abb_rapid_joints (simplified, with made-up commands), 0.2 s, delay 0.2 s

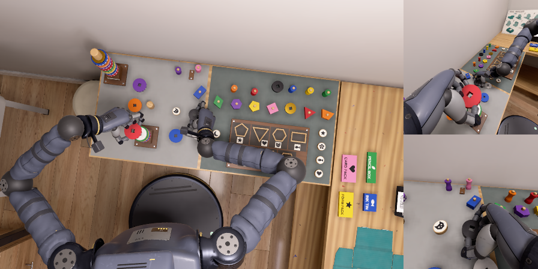R joints 61 49 -102 112 6 -60 137, 520 -160 1, 26 42 -87, 86 -52 0, 26, tips 17 19 107, 16 75 107, 6 45 63, -10 42 56, -22 42 51. L joints 64 39 -50 112 93 -74 26, 445 37 281, -37 -33 -87, -66 75 0, 33, tips 17 -14 110, 16 -79 110, 6 -45 63, -10 -42 56, -22 -42 51. Torso joints 727. Base. Camera 333 -174 1458, 7 -1 -100, -9 -100 0
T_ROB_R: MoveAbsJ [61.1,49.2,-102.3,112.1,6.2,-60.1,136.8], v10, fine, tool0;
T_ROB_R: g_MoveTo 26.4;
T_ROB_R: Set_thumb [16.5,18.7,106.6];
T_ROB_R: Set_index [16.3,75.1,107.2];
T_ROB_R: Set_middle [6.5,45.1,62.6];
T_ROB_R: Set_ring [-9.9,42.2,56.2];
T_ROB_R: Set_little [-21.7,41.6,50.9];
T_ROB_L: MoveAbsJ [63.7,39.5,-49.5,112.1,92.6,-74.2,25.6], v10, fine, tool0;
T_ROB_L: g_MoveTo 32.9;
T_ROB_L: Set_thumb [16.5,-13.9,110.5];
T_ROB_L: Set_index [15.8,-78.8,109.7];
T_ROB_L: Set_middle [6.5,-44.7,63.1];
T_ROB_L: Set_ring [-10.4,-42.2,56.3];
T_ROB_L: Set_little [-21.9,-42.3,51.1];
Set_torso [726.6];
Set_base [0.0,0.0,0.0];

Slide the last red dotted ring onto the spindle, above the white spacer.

T_ROB_R: MoveAbsJ [61.0,49.1,-102.3,112.0,6.2,-60.0,136.8], v10, fine, tool0;
T_ROB_R: g_MoveTo 11.0;
T_ROB_R: Set_thumb [16.5,26.8,104.7];
T_ROB_R: Set_index [17.5,66.7,104.9];
T_ROB_R: Set_middle [6.5,45.2,62.5];
T_ROB_R: Set_ring [-10.0,42.4,56.0];
T_ROB_R: Set_little [-21.3,41.6,50.8];
T_ROB_L: MoveAbsJ [63.0,39.7,-50.6,113.5,89.2,-73.1,28.8], v50, fine, tool0;
T_ROB_L: g_MoveTo 17.9;
T_ROB_L: Set_thumb [18.2,-23.9,109.4];
T_ROB_L: Set_index [17.2,-69.5,108.2];
T_ROB_L: Set_middle [6.5,-44.2,63.5];
T_ROB_L: Set_ring [-10.4,-43.0,55.4];
T_ROB_L: Set_little [-21.4,-42.0,51.3];
